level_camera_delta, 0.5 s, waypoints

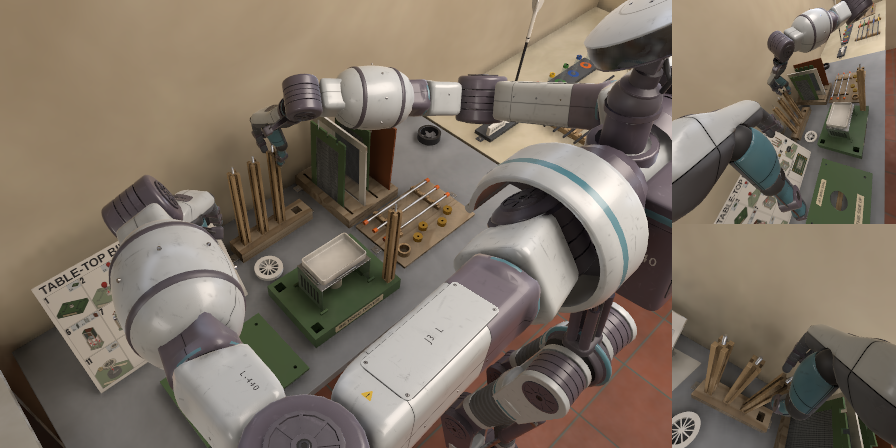R -165 983 1101, 1 100 0, -66 1 75, 27, tips 21 25 153, 22 91 155, 9 54 93. L -240 814 654, 0 100 0, -6 0 -100, 119, tips 22 14 152, 30 -130 154, 6 -130 154. Base. Camera 1241, 0 75 66, 100 0 0

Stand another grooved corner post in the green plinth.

R500500500500500500487t500507501i501489500m500500499 L500500500 B500500500
